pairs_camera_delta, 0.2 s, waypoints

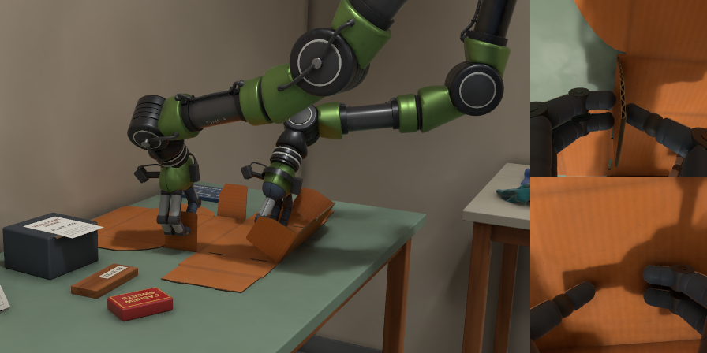R 7 118 1512, -19 94 28, 36 -20 91, 42, tips 0 -30 129, 12 29 131, -12 30 130. L -153 106 1411, 7 97 24, 36 -25 90, 5, tips 0 12 129, 12 -11 131, -12 -11 131. Base. Camera 455, 3 -97 -22

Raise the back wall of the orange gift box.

R: position x=+4 y=+17 z=-1 rotation rx=-0.1 ry=+0.0 rz=+0.0 grip=+1 thumb thumb_x=+0 thumb_y=-1 thumb_z=+1 index index_x=+0 index_y=+0 index_z=+1 middle middle_x=+0 middle_y=+0 middle_z=+1 | L: position x=+0 y=+0 z=+0 grip=-5 thumb thumb_x=+0 thumb_y=-5 thumb_z=+0 index index_x=+0 index_y=+5 index_z=+0 middle middle_x=+0 middle_y=+6 middle_z=-1 | base forward=+0 left=+0 turn_left=+0.0
